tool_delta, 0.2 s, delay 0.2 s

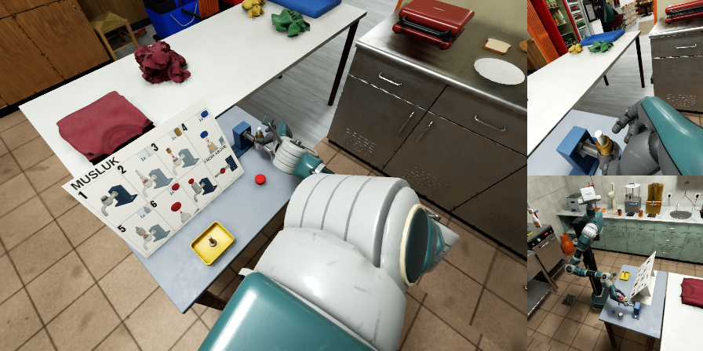R 0 582 533, -62 64 45, 59 0 81, 23, tips 15 21 124, 15 73 126, 7 44 74, -10 41 65, -22 40 58. Base. Head -57 57. Camera 728, 0 84 54, 100 0 0

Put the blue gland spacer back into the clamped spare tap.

R439514454487491514501t500500500i500500500m500501500r500499501l501499502 B500500500 E500500
